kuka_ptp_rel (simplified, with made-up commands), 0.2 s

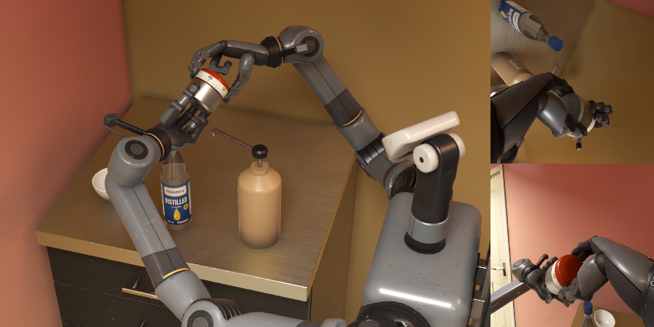R joints 29 60 25 102 -83 64 -158, 527 -256 404, 36 77 -53, 83 0 56, 64, tips 16 5 124, 27 87 125, 6 85 124, -14 43 56. L joints 74 8 -28 55 -59 69 -79, 545 -226 383, -39 -75 53, -5 59 80, 64, tips 17 -4 124, 27 -83 125, 6 -85 124, -13 -42 57. Torso joints 657. Camera 9 1077 1244, 26 -77 -59, -95 -31 -1

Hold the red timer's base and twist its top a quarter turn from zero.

R: PTP_REL {A1 -1.33, A2 4.53, A3 0.16, A4 1.84, A5 -3.10, A6 0.55, A7 12.79}
R: GRIP(49.6)
L: PTP_REL {A1 -0.02, A2 0.01, A3 0.00, A4 0.06, A5 -0.01, A6 -0.01, A7 0.03}
L: GRIP(48.5)
